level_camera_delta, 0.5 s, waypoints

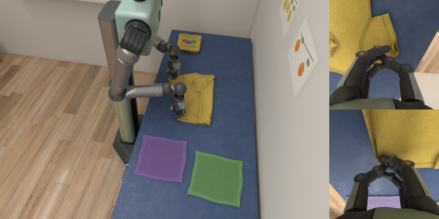R 90 1255 1012, -2 100 0, 99 2 -17, 0, tips 0 -2 141, 23 0 142, 0 14 148, -23 -1 142. L 71 1241 1355, 0 100 -1, -98 0 17, 0, tips 0 -1 139, 23 4 141, 0 -11 147, -23 3 141. Base. Camera 2071, 0 77 64, 100 0 0

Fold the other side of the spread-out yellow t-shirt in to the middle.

R500498500500500501500t500513492i500497499m500482493r500500500 L500494500500500500501t500495497i500499501m500514495r500499501 B500500500
